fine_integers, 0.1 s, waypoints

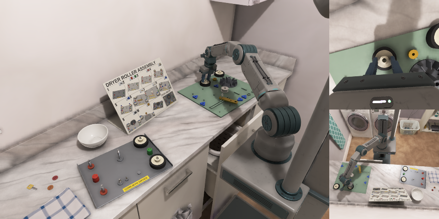R 695 -367 45, 19 -6 -98, -26 -97 1, 37. Base. Camera -138 803 821, 60 -55 -59, -70 -72 -4
69543,-36714,4511,30684,-3978,3060,3690,0,0,0

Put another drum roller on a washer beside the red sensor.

69519,-36707,4574,30709,-3987,2882,0,92,0,3
